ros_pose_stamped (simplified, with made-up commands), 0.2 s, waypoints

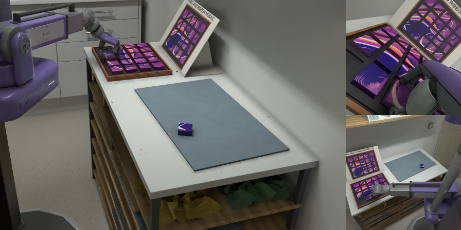R 131 680 43, 0 0 -100, 81 58 0, 44, tips 16 16 122, 24 75 123, 7 75 123, -8 29 64, -17 31 56. Base. Camera 893 -1068 827, -21 84 -50, 96 27 5
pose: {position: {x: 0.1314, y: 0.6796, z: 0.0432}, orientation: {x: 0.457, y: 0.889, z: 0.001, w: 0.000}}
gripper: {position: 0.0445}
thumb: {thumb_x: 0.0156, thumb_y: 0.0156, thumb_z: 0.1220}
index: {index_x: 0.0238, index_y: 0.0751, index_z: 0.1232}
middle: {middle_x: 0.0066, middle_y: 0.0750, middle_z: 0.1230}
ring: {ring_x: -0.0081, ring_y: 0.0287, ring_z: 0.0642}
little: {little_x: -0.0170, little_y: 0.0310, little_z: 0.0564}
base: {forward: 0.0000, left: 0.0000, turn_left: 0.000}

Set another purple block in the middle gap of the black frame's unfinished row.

pose: {position: {x: 0.1306, y: 0.6795, z: 0.0378}, orientation: {x: 0.457, y: 0.889, z: 0.001, w: 0.000}}
gripper: {position: 0.0296}
thumb: {thumb_x: 0.0172, thumb_y: 0.0397, thumb_z: 0.1159}
index: {index_x: 0.0226, index_y: 0.0638, index_z: 0.1218}
middle: {middle_x: 0.0061, middle_y: 0.0616, middle_z: 0.1189}
ring: {ring_x: -0.0084, ring_y: 0.0288, ring_z: 0.0622}
little: {little_x: -0.0164, little_y: 0.0310, little_z: 0.0574}
